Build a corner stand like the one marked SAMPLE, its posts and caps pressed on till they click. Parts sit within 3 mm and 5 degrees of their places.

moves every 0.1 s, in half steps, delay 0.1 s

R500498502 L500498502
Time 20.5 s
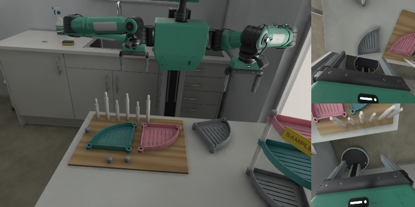C532 R473607494500600500400500500110e390565534 L585600436500600499400500501110e651558501

B500498500
B501491501
B503482502
B505473504
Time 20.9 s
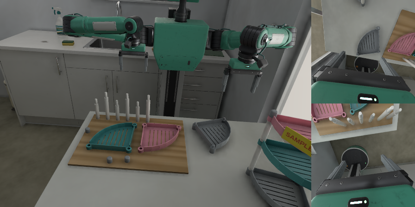C532 R471607493500600500400500500110e387565533 L583600435500600499400500501110e647558501

B506465505
B507457505
B508451506
B508446507
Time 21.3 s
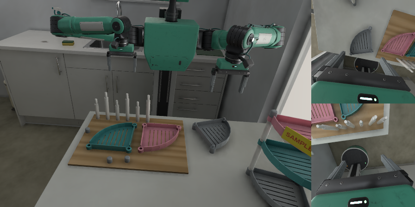C532 R456607490500600501400500499110e375565529 L569600433500600500400500500110e636558500

B509440507
B510436508
L496498502 B511434509
B511432508
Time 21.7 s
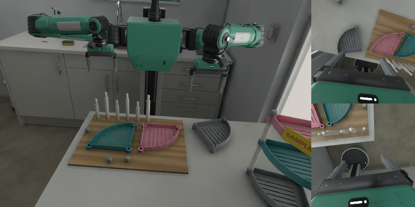C532 R429607483500600501400500496110e344565519 L543600430500600499400500497110e606558498

B511431508
B511433509
R502498504 B511435508
B510438508
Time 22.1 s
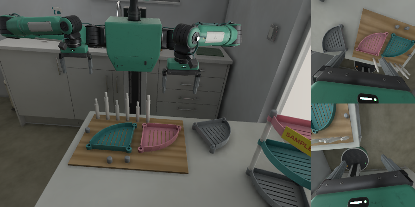C532 R402607476501600501400501493110e317565510 L517600425500600500400500494110e579558495

B509442507
B508447507
B507454506
B506461505
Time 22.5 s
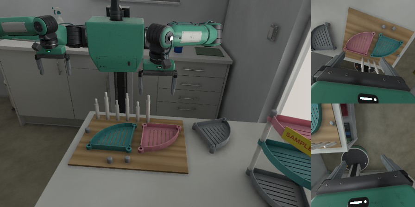C532 R381607469501600501400501491110e295565501 L497600422500600500400500492110e557558493

B505469504
B504476503
B503485502
hold
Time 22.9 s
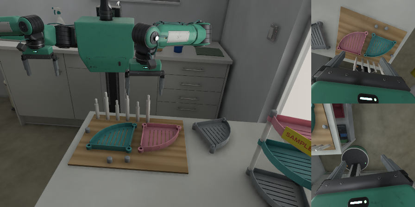C532 R371607466501600501400501490110e285565497 L488600419500600500400500491110e548558491

hold
hold
hold
hold
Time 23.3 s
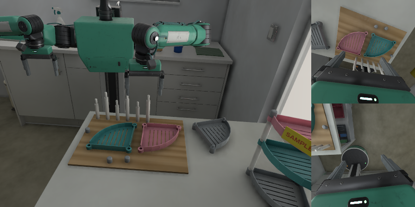C532 R372607466500600501400500490110e285565497 L489600420500600499400500491110e548558491

hold
hold
hold
L503482508
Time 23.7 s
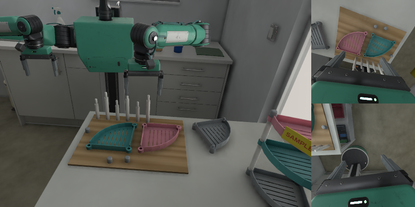C532 R371607466500600501400500490110e285565497 L488600419500600500400500491110e547558491

L503468516500502500488
L505476542500504500500
L509496572500506500460
L514514591500508500460e551506543
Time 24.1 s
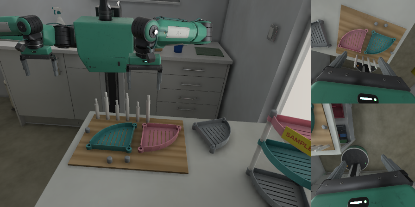C532 R371607466500600501400501490110e285565497 L489596428500600499400500494077e552557495

L515526599500510500461
L515538599502510502500
L512548595502508502500
L509558582502508500500
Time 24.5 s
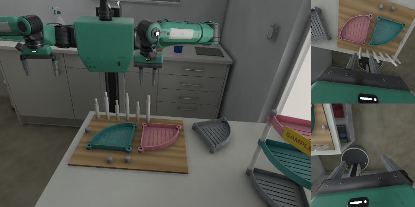C532 R372607466500600501400501490110e285565497 L492604449500600499400500501038e564561507

L509566570502508500500e532528532
L505560542e519520519
L501546518
L500526506
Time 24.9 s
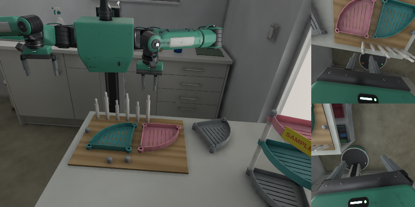C532 R372607466500600501400500490110e285565497 L493617458500600500400500504038e569566511

hold
hold
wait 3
L500496502
L500496504
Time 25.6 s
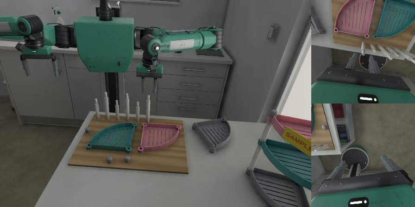C532 R372607466500600501400500490110e285565497 L493618458500600500400500504038e569566511

hold
hold
hold
L500520500
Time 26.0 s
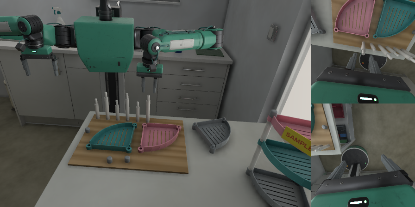C532 R372607466500600501400500490110e285565497 L493618458500600500400500504038e570566512

L500544500498500500500
L500564498
L498576498498500500500
L498574500498500500500
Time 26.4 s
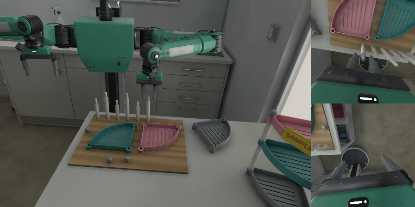C532 R372607466500600501400500490110e285565497 L493631457500600499400500504038e570572510

L500562502e500524494
L500544502e500514496
L500526502
L500510502
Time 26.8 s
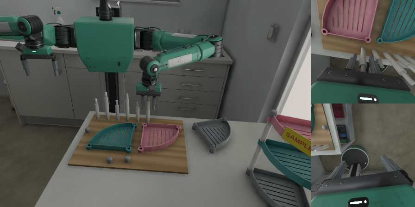C532 R372607466500600501400500490110e285565497 L493641457500600499400500504038e570576510

hold
hold
L500498502500500500462
hold
hold
